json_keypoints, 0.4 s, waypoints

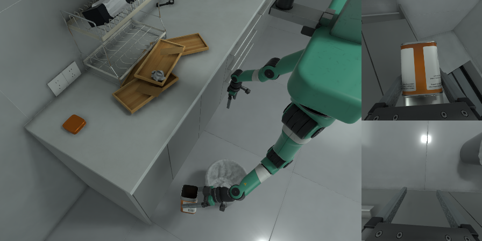R 357 -245 435, 0 0 -100, 0 100 0, 80. L 252 470 551, 77 49 -41, -35 86 37, 74. Base. Camera 77 720 1672, 33 -45 -83, -83 -55 -3
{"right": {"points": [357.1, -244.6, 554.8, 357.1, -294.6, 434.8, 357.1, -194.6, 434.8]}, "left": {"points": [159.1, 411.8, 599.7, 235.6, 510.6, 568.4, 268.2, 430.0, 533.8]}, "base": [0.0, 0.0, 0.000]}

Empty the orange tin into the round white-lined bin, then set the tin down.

{"right": {"points": [357.2, -244.5, 554.8, 357.2, -294.5, 434.8, 357.2, -194.5, 434.8]}, "left": {"points": [128.5, 356.0, 545.7, 200.1, 456.5, 515.3, 229.5, 388.9, 476.0]}, "base": [0.0, 0.1, 0.000]}
